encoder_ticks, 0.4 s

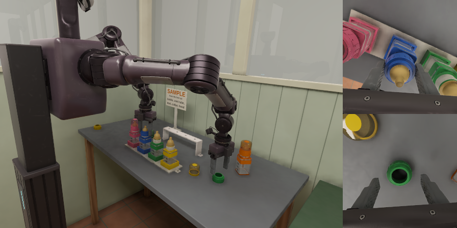R joints 97 68 -125 86 -62 4 -150, 453 -459 57, 0 0 -100, 98 -21 0, 70. L joints 119 -7 -133 104 -39 18 -147, 393 -35 119, 0 0 -100, 26 -97 0, 51. Torso joints 771. Base. Camera -276 -826 518, 71 65 -27, 68 -73 4
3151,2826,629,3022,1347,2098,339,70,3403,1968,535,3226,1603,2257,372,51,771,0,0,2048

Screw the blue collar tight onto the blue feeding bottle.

3152,2826,629,3022,1347,2098,339,70,3407,1962,532,3224,1608,2263,346,63,771,0,0,2048
